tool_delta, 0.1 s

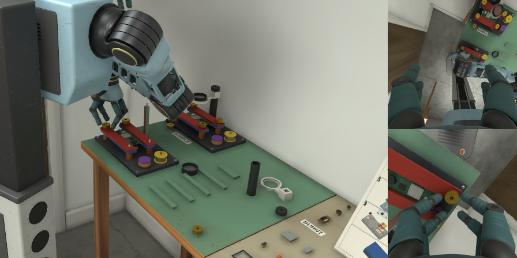R -217 692 1391, 0 100 0, -94 0 35, 33, tips 19 -25 131, 19 24 131, -19 17 129, -19 -18 129. L -232 321 1450, 0 100 0, 86 0 -50, 112, tips 19 66 131, 19 -66 131, -19 -66 131, -19 66 131. Base. Camera 759, 4 45 89, 100 -8 0

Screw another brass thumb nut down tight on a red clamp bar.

R508506490500500431499t500500500i500500500m500506501r500494501 B500500500
